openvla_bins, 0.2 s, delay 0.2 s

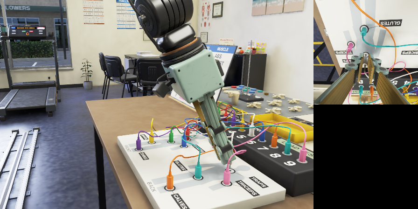R 154 108 605, 42 86 30, -17 -25 95, 12. Base. Camera 1117, 0 -97 -25

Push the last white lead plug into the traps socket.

128 131 129 128 128 128 0 128 128 128
